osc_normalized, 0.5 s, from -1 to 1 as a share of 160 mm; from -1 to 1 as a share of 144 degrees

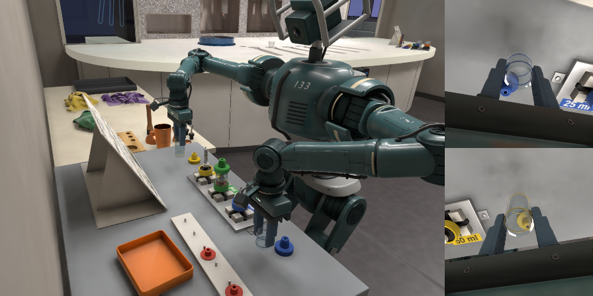R 364 -269 103, 0 0 -100, 2 -100 0, 36. L 359 257 59, 0 0 -100, 1 -100 0, 36. Base. Camera 741 735 548, -44 -80 -41, -88 47 3

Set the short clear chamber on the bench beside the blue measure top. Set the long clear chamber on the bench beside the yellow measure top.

[0.009, -0.027, -0.228, 0.000, 0.000, 0.000, 0.84, 0.007, 0.054, -0.167, 0.000, 0.000, 0.000, 0.85, 0.000, 0.000, 0.000]
